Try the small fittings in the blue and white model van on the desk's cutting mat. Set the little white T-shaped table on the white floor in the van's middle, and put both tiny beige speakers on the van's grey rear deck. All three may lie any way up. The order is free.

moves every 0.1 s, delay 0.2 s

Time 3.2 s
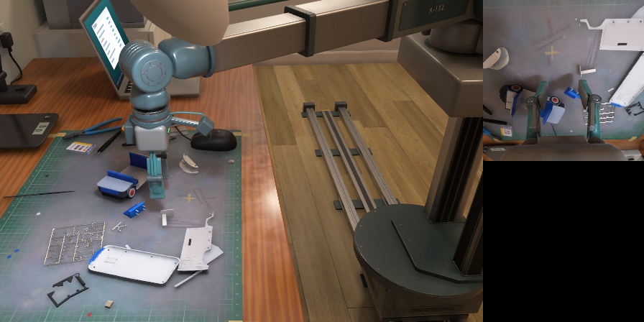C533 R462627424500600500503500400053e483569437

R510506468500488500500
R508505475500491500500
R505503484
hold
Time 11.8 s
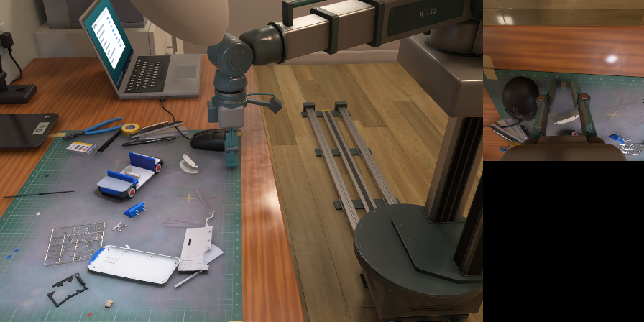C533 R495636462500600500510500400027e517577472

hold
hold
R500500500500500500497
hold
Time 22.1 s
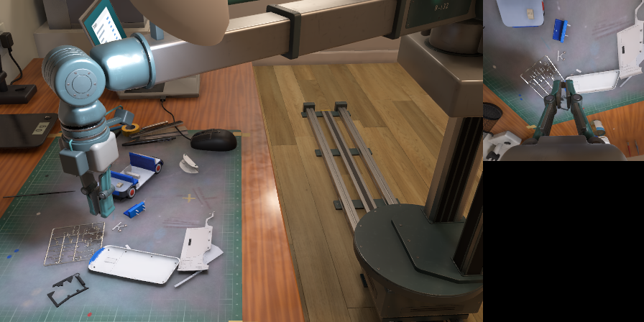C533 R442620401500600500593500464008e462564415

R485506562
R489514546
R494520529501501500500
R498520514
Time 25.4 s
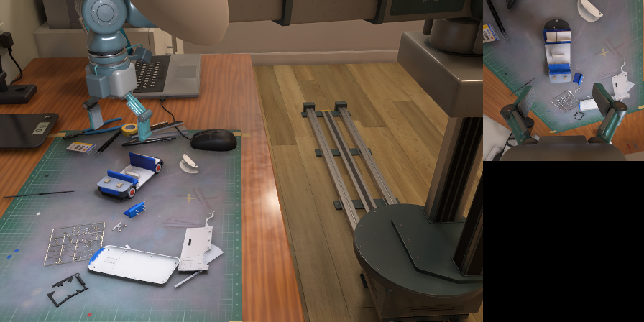C533 R444607436500600500591500459096e467552447

hold
hold
hold
hold
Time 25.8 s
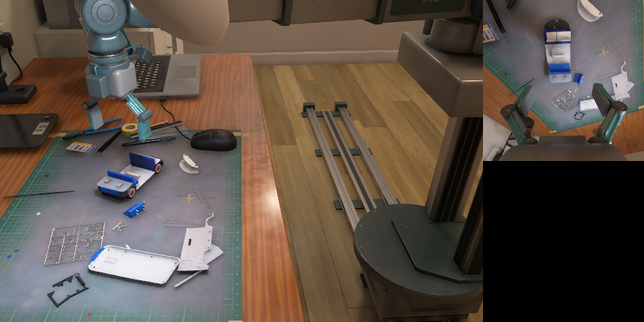C533 R444607436500600500591500459096e467552447

done
